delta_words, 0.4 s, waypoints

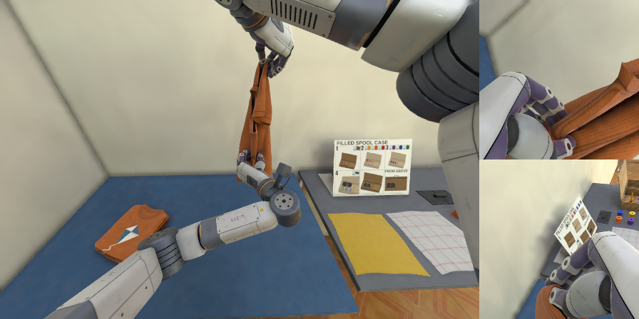R 72 42 510, -9 74 66, 99 0 14, 0, tips 15 40 125, 22 51 126, 6 49 125, -13 47 122, -28 49 109. L 44 307 480, 18 -4 98, 98 1 -18, 16, tips 15 -31 124, 21 -63 125, 4 -61 125, -12 -59 122, -28 -62 109. Base. Head 0 34. Camera 699, 0 57 82, 100 0 0

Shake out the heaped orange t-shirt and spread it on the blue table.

R right 0t504533483i497479490m499490495r500500500l500500500 L right 0 close 13t500493500i500508500m500508500r500510500l500509500 B500500500 E500501
